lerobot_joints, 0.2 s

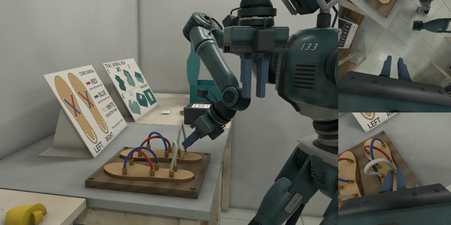R joints 111 -3 -125 107 -98 90 -25, 419 -71 68, 45 -53 -71, -75 -66 1, 11. L joints -33 131 48 103 -56 90 124, 416 278 275, -1 1 -100, -99 11 1, 18. Torso joints 349. Base. Camera 757 845 375, -28 -93 -21, -96 29 0
{"right_j1.pos": 111.2, "right_j2.pos": -3.5, "right_j3.pos": -125.4, "right_j4.pos": 107.2, "right_j5.pos": -98.0, "right_j6.pos": 90.1, "right_j7.pos": -24.6, "right_grip.pos": 10, "left_j1.pos": -32.6, "left_j2.pos": 130.7, "left_j3.pos": 47.8, "left_j4.pos": 102.9, "left_j5.pos": -56.3, "left_j6.pos": 90.0, "left_j7.pos": 123.7, "left_grip.pos": 16, "t1.pos": 348.7, "forward.pos": 0.0, "left.pos": 0.0, "turn_left.pos": 0.0}

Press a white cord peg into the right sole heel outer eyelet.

{"right_j1.pos": 110.7, "right_j2.pos": -3.7, "right_j3.pos": -125.8, "right_j4.pos": 107.1, "right_j5.pos": -98.3, "right_j6.pos": 89.9, "right_j7.pos": -24.1, "right_grip.pos": 0, "left_j1.pos": -32.6, "left_j2.pos": 130.7, "left_j3.pos": 47.8, "left_j4.pos": 102.9, "left_j5.pos": -56.3, "left_j6.pos": 90.0, "left_j7.pos": 123.7, "left_grip.pos": 16, "t1.pos": 348.7, "forward.pos": 0.1, "left.pos": 0.2, "turn_left.pos": 0.0}
